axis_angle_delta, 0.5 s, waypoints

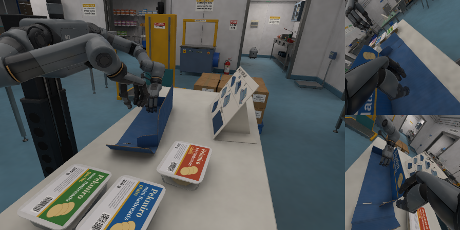R 491 -291 210, 2 7 -100, 53 85 7, 16, tips 17 31 124, 25 63 124, 6 63 125, -14 63 121. L 479 33 56, 0 0 -100, 0 100 0, 26, tips 17 -26 123, 25 -68 124, 6 -68 125, -14 -68 121. Base. Camera 716 -943 476, -11 90 -42, 99 13 3

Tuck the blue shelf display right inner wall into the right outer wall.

right position: -0.4 -9.9 -7.0; rotation: 0.22 -0.08 0.97 26.1; gripper: 1.6; thumb: 0.0 0.0 0.0; index: 0.0 0.0 0.0; middle: 0.0 0.0 0.0; ring: 0.0 0.0 0.0
left position: 0.0 -0.6 -2.8; rotation: -0.55 -0.68 0.48 0.2; thumb: 0.0 0.1 0.0; index: 0.0 0.0 0.0; middle: 0.0 0.0 0.1; ring: 0.0 0.1 0.1
base: 0.0 0.0 0.0
